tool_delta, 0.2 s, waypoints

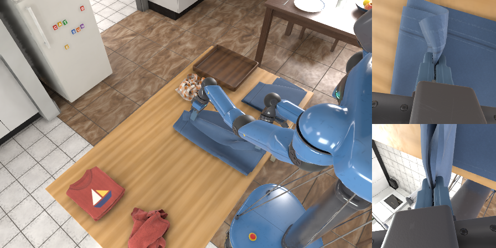R 319 1102 683, -23 77 -60, 36 64 68, 7. L 16 1140 894, -33 93 -14, 53 31 79, 7. Base. Camera 1213, -2 80 60, 100 2 0

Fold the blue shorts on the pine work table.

R500489508500500500501 L498486504500500500501 B503489500
